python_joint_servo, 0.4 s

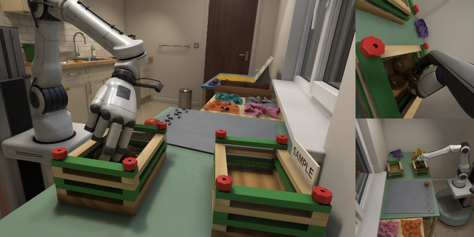R joints 19 7 110 -68 67 40, 491 -314 69, -36 -20 -91, 49 -87 0, 38, tips 22 41 176, 34 99 178, 9 101 177, -15 61 79, -31 60 73. Torso joints 348. Base. Camera 765 -777 347, -18 93 -32, 98 20 4
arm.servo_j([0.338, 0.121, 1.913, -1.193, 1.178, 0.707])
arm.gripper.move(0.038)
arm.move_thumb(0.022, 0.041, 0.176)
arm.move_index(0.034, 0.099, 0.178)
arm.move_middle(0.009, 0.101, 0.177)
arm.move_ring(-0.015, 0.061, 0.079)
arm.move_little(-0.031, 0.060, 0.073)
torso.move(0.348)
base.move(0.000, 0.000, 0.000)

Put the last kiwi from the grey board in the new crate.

arm.servo_j([0.337, 0.133, 1.926, -1.199, 1.158, 0.737])
arm.gripper.move(0.023)
arm.move_thumb(0.023, 0.050, 0.174)
arm.move_index(0.033, 0.092, 0.177)
arm.move_ring(-0.015, 0.062, 0.079)
arm.move_little(-0.031, 0.059, 0.073)
